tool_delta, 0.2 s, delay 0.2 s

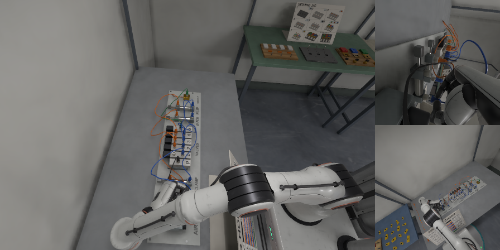R 63 826 231, 89 46 7, -5 -6 100, 0, tips 24 51 155, 26 78 157, 9 64 89, -15 61 79, -31 60 72. Base. Camera 903, 5 80 59, 100 -6 0

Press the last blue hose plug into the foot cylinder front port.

R503500502500500500500t502513493i502487493r500500500l500500500
